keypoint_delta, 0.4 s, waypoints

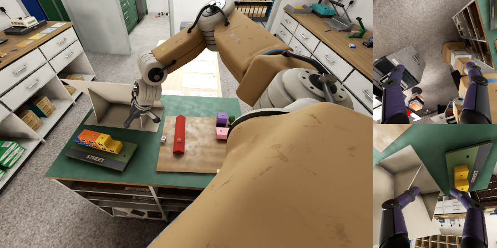R -216 491 459, -43 86 28, -54 0 -84, 63, tips 0 -40 146, 0 40 146. L -543 37 -225, 0 100 0, 56 0 83, 126, tips 0 75 146, 0 -74 147. Base. Head -56 49. Camera 665, 0 75 66, 100 0 0

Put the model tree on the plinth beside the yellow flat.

R580505564484504482509503479t500502500i500498500 L503499502500500499499499499 B500500500
